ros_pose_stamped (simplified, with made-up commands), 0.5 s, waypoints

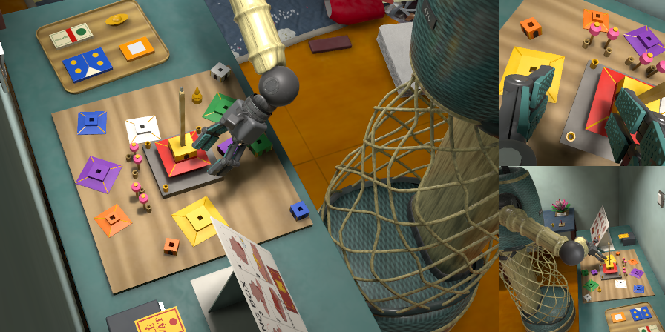R 613 -8 123, 66 18 -73, 27 -96 0, 67. Camera 822 884 1478, -18 -52 -83, -97 22 7
pose: {position: {x: 0.6126, y: -0.0079, z: 0.1230}, orientation: {x: -0.922, y: -0.124, z: -0.364, w: 0.051}}
gripper: {position: 0.0672}

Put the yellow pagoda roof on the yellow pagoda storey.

pose: {position: {x: 0.6564, y: 0.0896, z: 0.0812}, orientation: {x: -0.913, y: -0.172, z: -0.363, w: 0.070}}
